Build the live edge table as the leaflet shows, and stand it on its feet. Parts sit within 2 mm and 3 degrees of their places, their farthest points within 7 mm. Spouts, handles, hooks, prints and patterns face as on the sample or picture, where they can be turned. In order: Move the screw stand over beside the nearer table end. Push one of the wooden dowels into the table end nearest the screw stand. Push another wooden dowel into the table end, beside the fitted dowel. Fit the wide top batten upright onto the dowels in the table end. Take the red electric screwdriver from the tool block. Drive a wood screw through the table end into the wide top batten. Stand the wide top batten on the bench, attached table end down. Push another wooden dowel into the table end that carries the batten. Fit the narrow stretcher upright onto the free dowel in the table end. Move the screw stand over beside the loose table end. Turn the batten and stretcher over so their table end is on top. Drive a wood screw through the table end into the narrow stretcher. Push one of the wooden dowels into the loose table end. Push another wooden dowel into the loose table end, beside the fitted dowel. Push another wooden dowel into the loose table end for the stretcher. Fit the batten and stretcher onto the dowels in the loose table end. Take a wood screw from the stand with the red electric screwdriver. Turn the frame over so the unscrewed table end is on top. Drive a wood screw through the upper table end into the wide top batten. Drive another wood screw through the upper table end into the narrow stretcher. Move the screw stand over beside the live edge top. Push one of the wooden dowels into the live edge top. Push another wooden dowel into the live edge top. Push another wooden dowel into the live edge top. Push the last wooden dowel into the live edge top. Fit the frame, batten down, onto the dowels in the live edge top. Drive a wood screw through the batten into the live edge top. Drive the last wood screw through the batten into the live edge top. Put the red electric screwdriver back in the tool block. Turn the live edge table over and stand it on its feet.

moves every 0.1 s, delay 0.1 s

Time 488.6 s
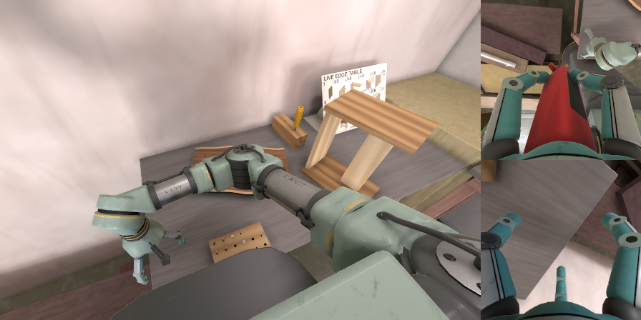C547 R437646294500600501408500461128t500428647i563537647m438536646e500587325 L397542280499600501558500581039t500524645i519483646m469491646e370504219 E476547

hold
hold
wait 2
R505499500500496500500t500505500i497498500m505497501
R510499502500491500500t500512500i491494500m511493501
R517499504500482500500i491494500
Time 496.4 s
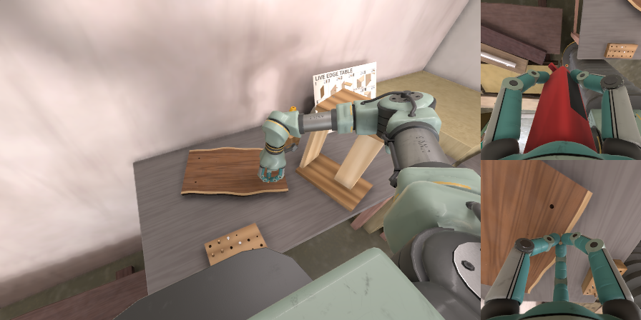C547 R528646366500600500495500400003t500490646i508505646m492505647e586560336 L396542279498600501558500582039t500524645i519483646m469491646e369504217 E476547

R518507520501505500500
R509507510e497503501
R504505503e496500502
hold
hold
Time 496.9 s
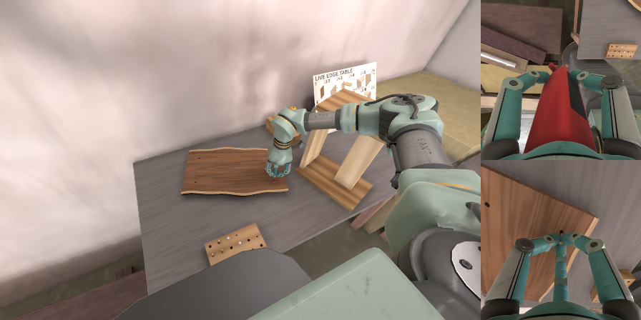C547 R533649372500600500491500400003t500490646i508505646m492505647e587561335 L396542279498600501558500582039t500524645i519483646m469491646e369504217 E476547

R500499498
hold
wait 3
R499499499
hold
hold
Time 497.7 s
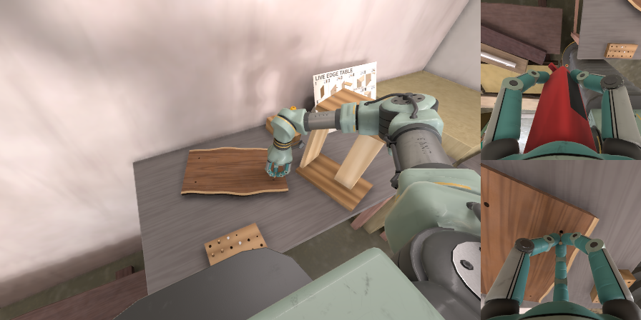C547 R532649371500600500491500400003t500490646i508505646m492505647e586561336 L396541279498600501558500582039t500524645i519483646m469491646e369504217 E476547

hold
R500500498
R500502497
R500505497i493495496m508494495
R500507497
R500507497
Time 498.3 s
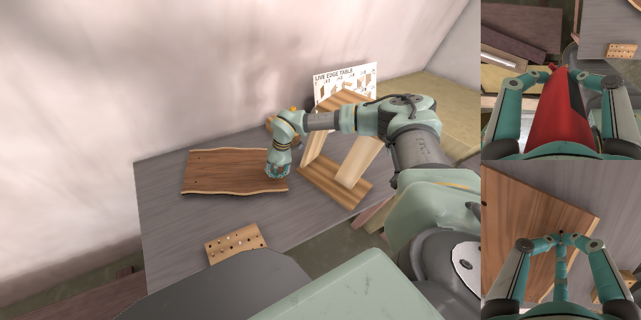C547 R532651371500600500491500400003t500490646i508504646m492504647e586562336 L396541279498600501558500582039t500524645i519483646m469491646e369504217 E476547

R500506498
R500504499
R500503499
hold
hold
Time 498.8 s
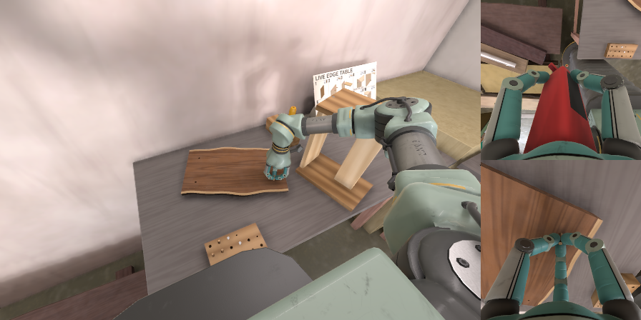C547 R532653371500600500491500400003t500490646i508504646m492504647e586563336 L396541279498600501558500582039t500524645i519483646m469491646e369504218 E476547

hold
Rt500503499i497498498m504497498
Rt500501500i499500500m501500500
R501499499t500498500i501501500m499501500
Rt500497500i503501500m498501500
Rt500497500i503502500m497502500
hold
Rt500499500m498501500
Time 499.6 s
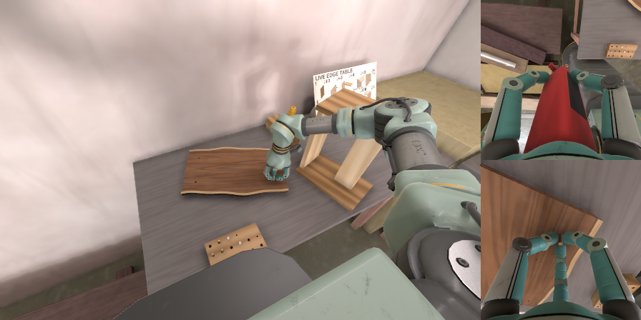C547 R532653371500600500491500400011t500486647i511506646m488507647e586563336 L396541279498600501558500582039t500524645i519483646m469491646e369504217 E476547

Ri501501500m498501500
R500496498i501501500
R500492499
R500488499t500499500 Lm546521468
R500486500m500500499
R500488499
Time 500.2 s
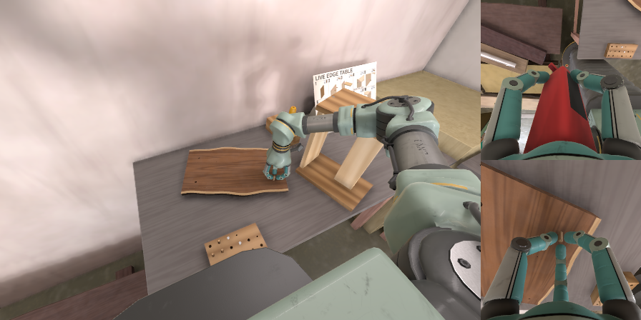C547 R532650371500600500491500400014t500485647i513507647m487507647e586562336 L396541279498600501558500582039t500524645i519483646m469491646e369504217 E476547

hold
hold
R501498499
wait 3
R500499499t500504500i497498500m503498500
R500500499t500505500i496498500m504498500
R500500499499500500500t500505500i496498500
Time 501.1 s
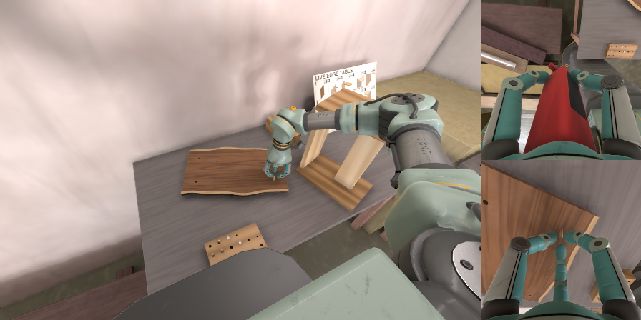C547 R532649371500600500491500400011t500487647i512507647m488507646e587561336 L396541279498600501558500582039t500524645i519483646m469491646e369504217 E476547

R500500499t500505500i496497500m504498500
R500501499t500505500i496497500m504498500
R500504499t500505500i496497500m504498500
R500506499t500504500i496498500m504498500
R500508499t500503499i496498498m503498499
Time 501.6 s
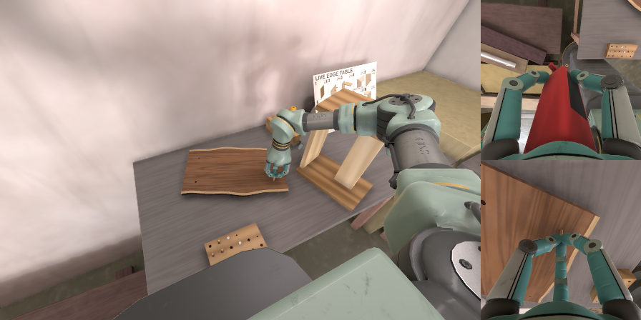C547 R532650371500600499491499400000t500493647i507504648m492505647e586562336 L396541279498600501558500582039t500524645i519483646m469491646e369504217 E476547

R500509499t500507496i491495494m508495495
R500510499
R500512499
R500513498m505496497
R501513498
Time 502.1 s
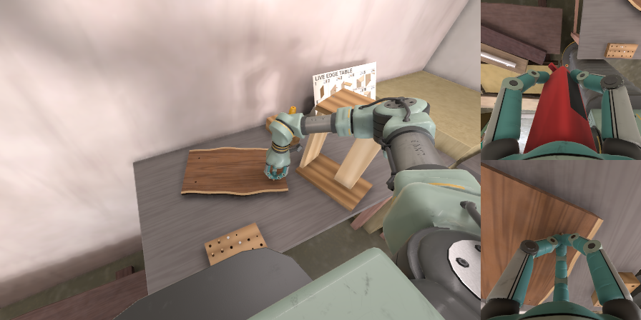C547 R532654372500600500491500400000t500495646i506504646m495504646e585564337 L396541280498600501558500582039t500524645i519483646m469491646e369504218 E476547

R501513498
hold
R501512498
hold
hold
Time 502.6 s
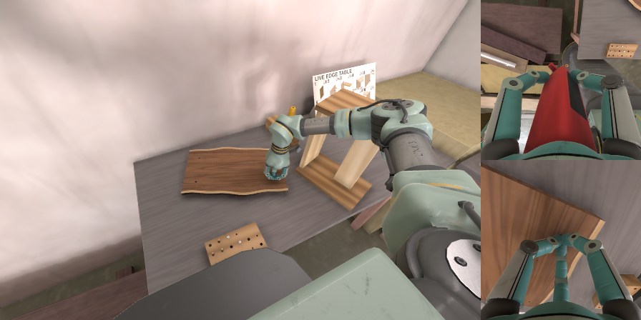C547 R532654373500600500491500400000t500496646i506504646m495504646e584565338 L396542280499600501558500582039t500524645i519483646m469491646e369504219 E476547

R501503498t500502499i496498498m503498498
R500494497500499500500t500499500i499500500m501500500
R496489493500495500500t500499500i501501500m499501500
R492486487500490500500t500498500i502502500m497501500
R485486478500481500500t500491500i507504500m492503500
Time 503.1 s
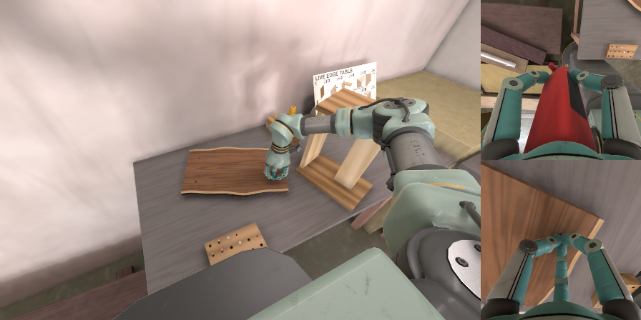C547 R530652369500600500497500400000t500493646i508505646m493505646e585562336 L396542280498600501558500582039t500524645i519483646m469491646e369504217 E476547

R479488469500474500500t500491500m493503500
R472492463500467500500
R469495459500463500500
R467498458500461500500
R467498457500460500500t500499500m499500500e473495511
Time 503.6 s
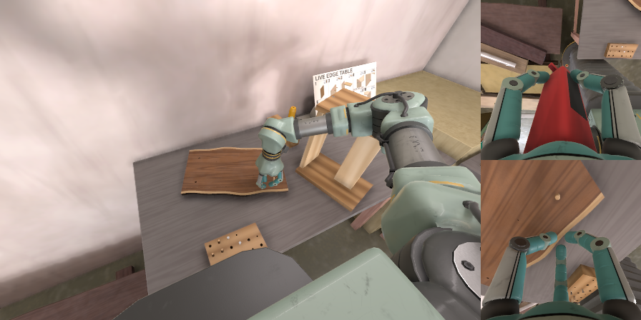C547 R518649354500600500546500411016t500484646i514508646m487508646e580560339 L396541279498600501558500582039t500524645i519483646m469491646e369504218 E476547

R467499457500460500500e467495512
R467498457500460500500
R467498456499460500500
R467498456499460500500
R467498456500460500500
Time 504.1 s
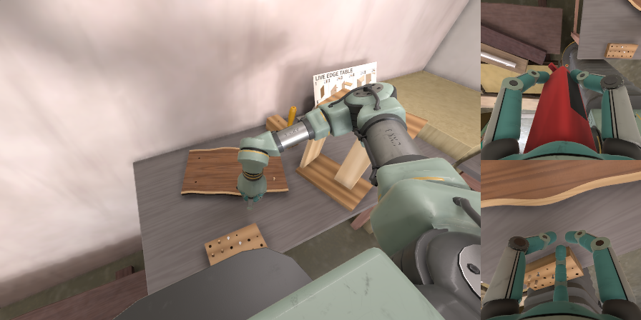C547 R502648334501600500591499458017t500484646i514508646m486508646e564558344 L396542279498600501558500582039t500524645i519483646m469491646e369504218 E476547

R467498457500460500500
R467498457500461500500
R468498458499461500500
R472499461499465500500
R476499466500469501500
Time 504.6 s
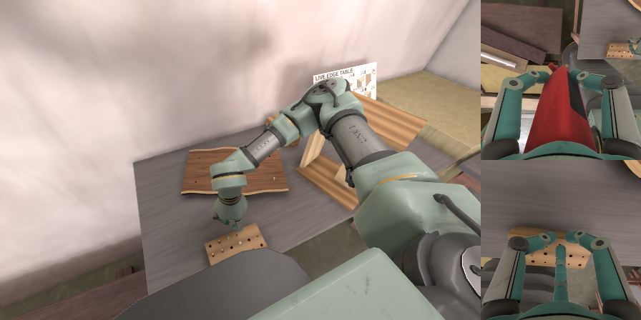C547 R488648316501600500599499514017t500484646i514508646m486508646e541557346 L396542279499600501558500582039t500524645i519483646m469491646e369504218 E476547

R483499475500477501500e465496496
R489498483500485500500
R495498491500492500500
hold
hold
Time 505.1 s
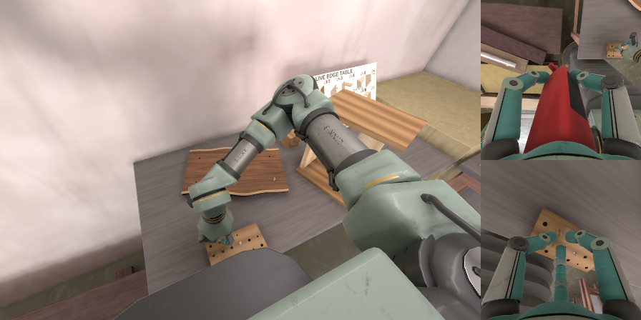C547 R482648307501600501591499542017t500484646i514508646m486508646e530556345 L396542279499600501558500582039t500524645i519483646m469491646e370504218 E476547

hold
hold
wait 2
R502499500
hold
hold
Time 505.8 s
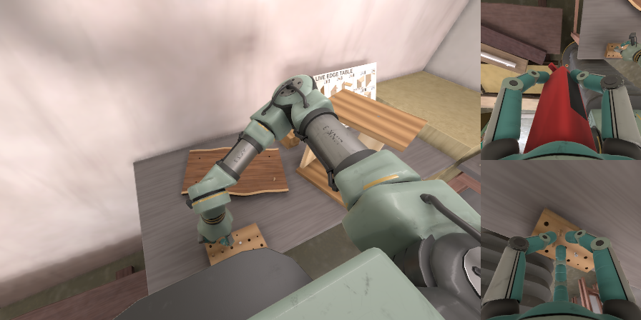C547 R482648307500600500591499542017t500484646i514508646m486508646e530556345 L396542279499600501558500582039t500524645i519483646m469491646e369504218 E476547

hold
R501501499
R501503499
R501506499
R501508499499500501500
